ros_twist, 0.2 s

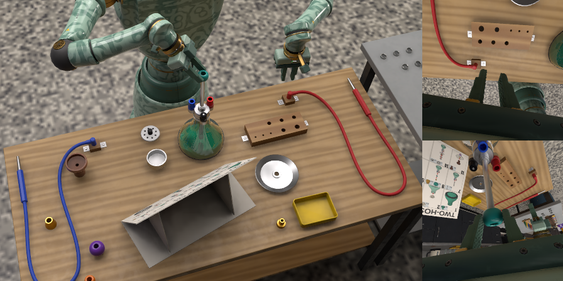R 472 -17 387, 30 54 -79, -88 47 -1, 34. L 462 304 252, 0 0 -100, -18 -98 0, 22. Base. Camera 1534 -367 1719, -51 19 -84, 31 95 3

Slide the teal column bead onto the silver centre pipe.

right_twist: {linear: {x: -0.002, y: 0.002, z: -0.074}, angular: {x: 0.00, y: 0.00, z: 0.00}}
right_gripper: {position: 0.030}
left_twist: {linear: {x: 0.000, y: 0.000, z: 0.000}, angular: {x: 0.00, y: 0.00, z: 0.00}}
left_gripper: {position: 0.022}
cmd_vel: {linear: {x: 0.000, y: 0.000}, angular: {z: 0.00}}
